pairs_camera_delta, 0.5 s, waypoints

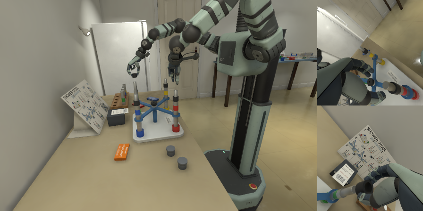R -160 -207 1009, 6 91 40, -99 11 -8, 25, tips 13 20 104, 20 57 105, 5 59 105, -9 36 47. L 88 -126 785, 7 92 39, 13 38 -91, 45, tips 13 -10 104, 20 -69 105, 5 -68 105, -8 -33 55. Base. Camera 521, -5 -92 -40

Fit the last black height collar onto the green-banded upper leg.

R: position x=-1 y=+15 z=+2 rotation rx=-0.4 ry=-1.0 rz=-0.2 grip=-15 thumb thumb_x=-1 thumb_y=+10 thumb_z=-3 index index_x=-1 index_y=-5 index_z=-1 middle middle_x=+0 middle_y=-6 middle_z=-2 ring ring_x=+0 ring_y=+0 ring_z=+0 | L: position x=+0 y=+0 z=+1 grip=-1 thumb thumb_x=+0 thumb_y=+0 thumb_z=+0 index index_x=+0 index_y=+0 index_z=+0 ring ring_x=+0 ring_y=+0 ring_z=+0 | base forward=+0 left=+0 turn_left=+0.0
